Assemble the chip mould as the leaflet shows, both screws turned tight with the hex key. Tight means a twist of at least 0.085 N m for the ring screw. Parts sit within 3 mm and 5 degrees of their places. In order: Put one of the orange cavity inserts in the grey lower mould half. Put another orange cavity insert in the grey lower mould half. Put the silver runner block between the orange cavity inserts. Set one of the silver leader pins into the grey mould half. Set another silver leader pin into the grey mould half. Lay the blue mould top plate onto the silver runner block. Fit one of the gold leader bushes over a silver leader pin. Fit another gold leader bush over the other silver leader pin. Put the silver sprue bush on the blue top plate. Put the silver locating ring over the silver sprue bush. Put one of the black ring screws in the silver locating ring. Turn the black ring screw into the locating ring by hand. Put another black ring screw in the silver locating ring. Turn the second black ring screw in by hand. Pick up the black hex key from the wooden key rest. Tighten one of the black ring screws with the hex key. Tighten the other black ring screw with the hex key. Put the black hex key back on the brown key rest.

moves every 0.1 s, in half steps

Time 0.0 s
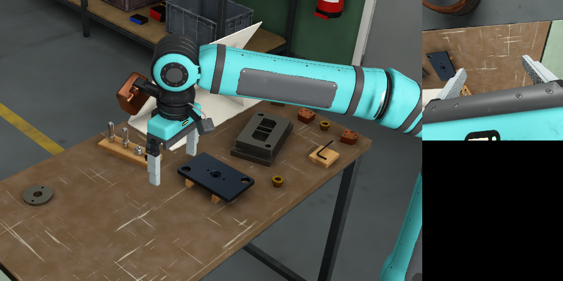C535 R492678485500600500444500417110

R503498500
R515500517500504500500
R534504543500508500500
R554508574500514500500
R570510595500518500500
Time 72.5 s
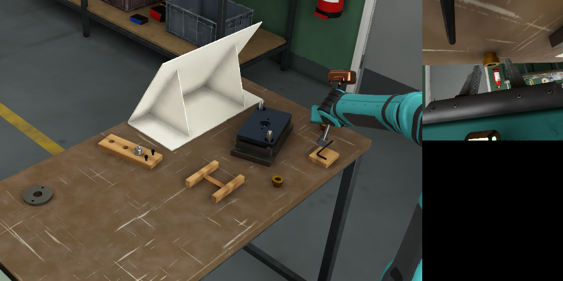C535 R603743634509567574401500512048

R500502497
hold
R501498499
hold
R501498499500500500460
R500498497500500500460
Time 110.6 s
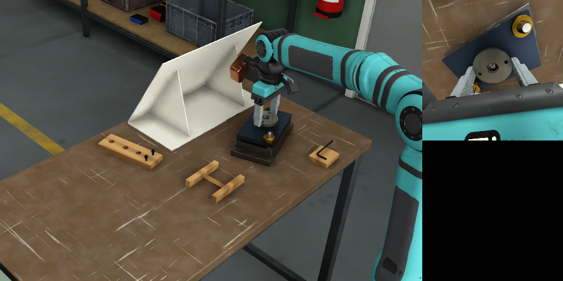C535 R553729612500600500437500422071

R500504497
R500500497
hold
hold
R500500497
R500506497
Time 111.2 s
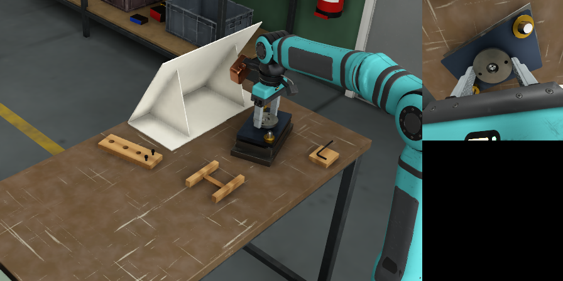C535 R553730612500600500437500422071

R500510497
R500508497
R500504497
R500502497
hold
R501500499
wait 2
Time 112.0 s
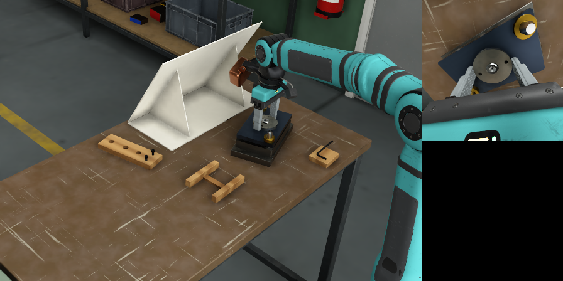C535 R553732612500600500437500422071

R500502497500502500511
hold
hold
hold
R501494499
R501482499
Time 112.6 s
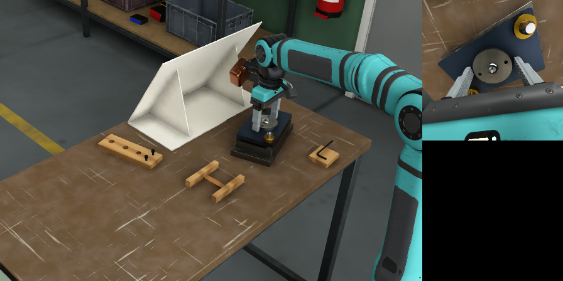C535 R553732612500600500437500422082

R490470487500492500500
R468462470501480501500
R442468448501468501460
R423478430500460500460
R413488420500454500460
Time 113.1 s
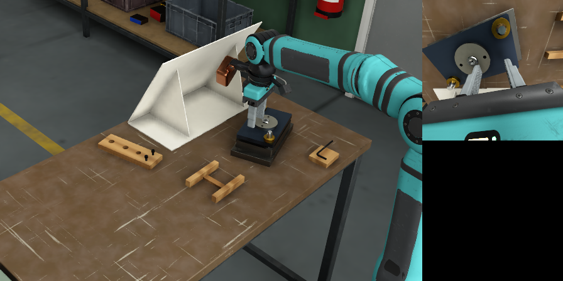C535 R544726603500600500452500412042

R408496417500452500477
R402500420499452501500
R398504427499452501500
R392506436499454501500
R387508447499454501500
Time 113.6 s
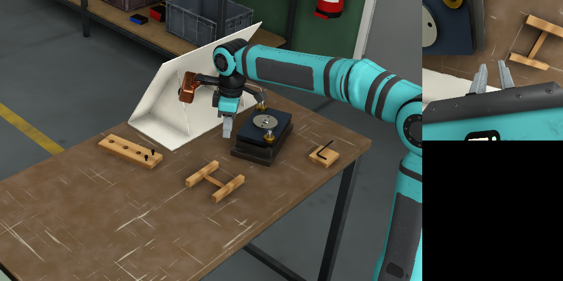C535 R522727588500600500486500401023

R379508459499464501500
R372510472499478501500
R367512483
R366514496
R364518503
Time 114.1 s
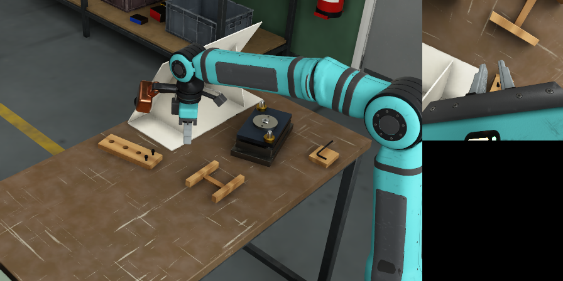C535 R495730583501600500499500400023

R367522509
R384528508
R414534506
R449532501
R477524501
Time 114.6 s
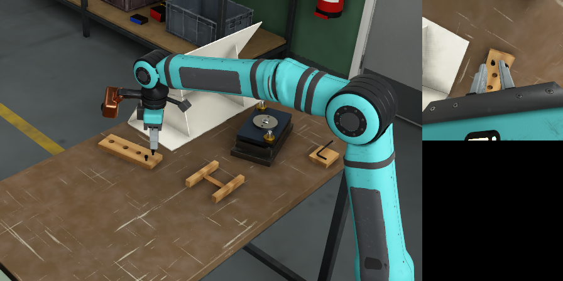C535 R475736584500600500499500400023

R493512499
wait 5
R503498500
hold
hold
R503498500
hold
hold
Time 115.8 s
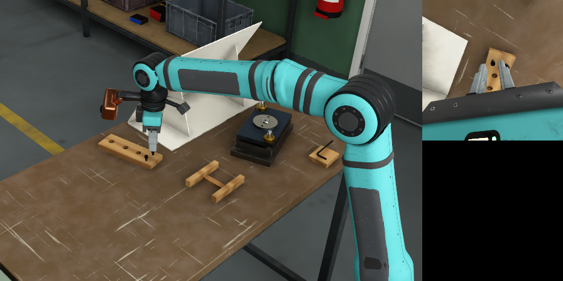C535 R474738585500600500499500400023

R501508499
R501518499
R501522499
R501518499
hold
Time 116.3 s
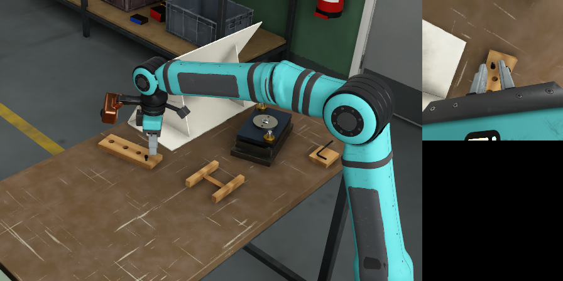C535 R474741585500600500499500400023

hold
hold
R501498499500500500477
hold
hold
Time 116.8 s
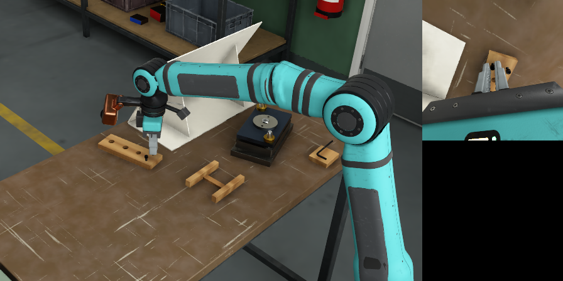C535 R474742584500600500499500400009

hold
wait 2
R500490500
R500482500
R501472499
R506464497500498500500
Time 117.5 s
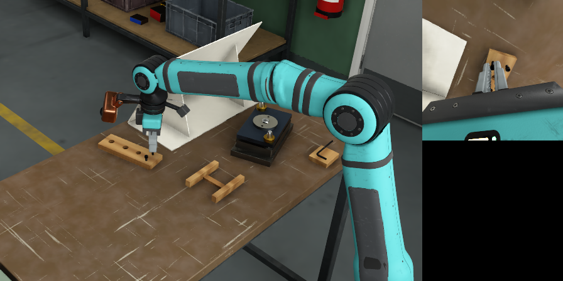C535 R474739584500600500499500400008

R521454495500488500500
R542446493500476500500
R571444490500466500500
R592446485500460500500
R603454485500458500500
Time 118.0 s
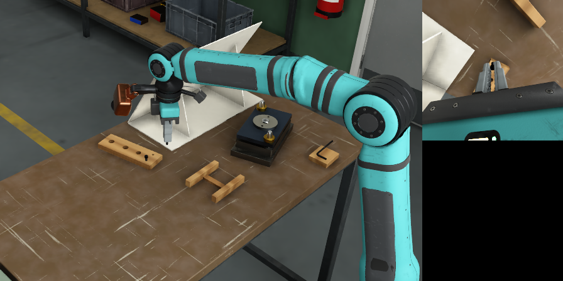C535 R486729583500600500520500402008

R607460483500456500500
R609464488500456500500
R610466492501456499500
R612470502500456497500
R612472510500456497500
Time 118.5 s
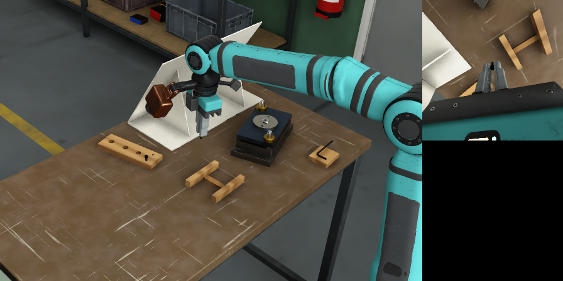C535 R509722581500600500551500414008

R609476524499456499500
R607478533500456500500
R603482546500456500500
R600488554501456499500
R595492563501456499500
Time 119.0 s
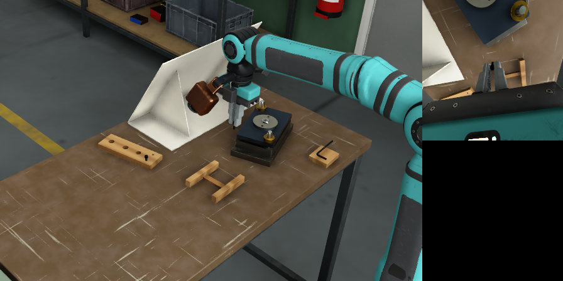C535 R531718590499600500576500435008

R593496567501458499500
R591500570500458497500
R585506567500458497500
R569516555500464497500
R549524539501474499500
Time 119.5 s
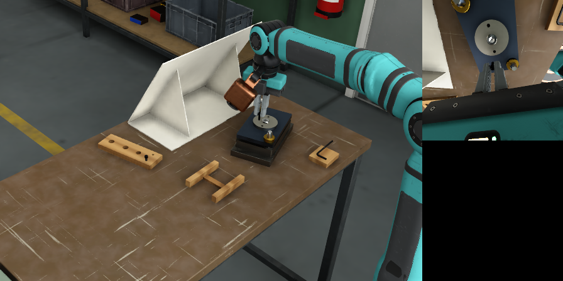C535 R549720604500600499592500461008

R527524521501486499500
R512520508
hold
R500504497
hold
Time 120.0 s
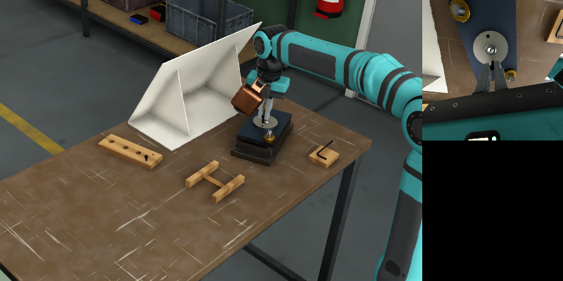C535 R551723606500600500593500464008

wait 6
R498502496
R498506493
R498508493
R501508496
R501506499
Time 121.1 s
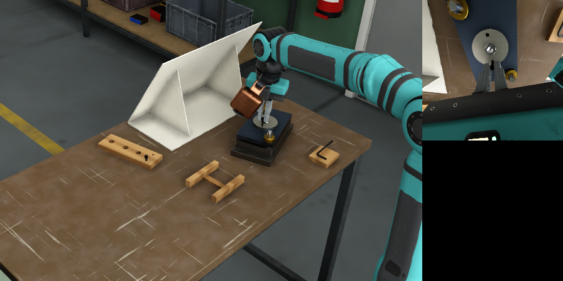C535 R551725605500600500593500464008

R501506499
R500504497
R500504497
hold
hold
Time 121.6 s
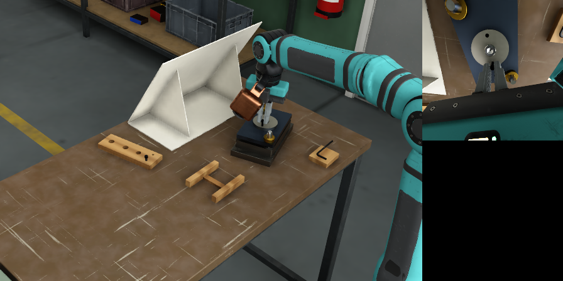C535 R551726605500600500593500464008

hold
R501502499
R501508499
R501510499
R500510497
R500506497
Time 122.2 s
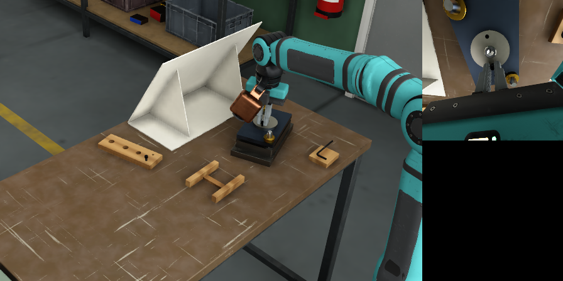C535 R551728606500600500593500464008

R500506497
hold
R500502497
hold
hold
R500502497500544500500
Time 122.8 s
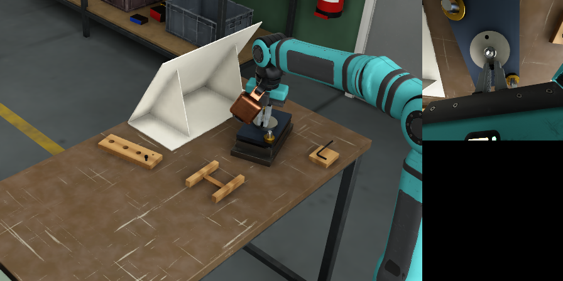C535 R551729606501600500593500464008

R500502497500590500500
R500502497501626501500
R500502497501634501500
R500502497501636501500
R500500497501636501500
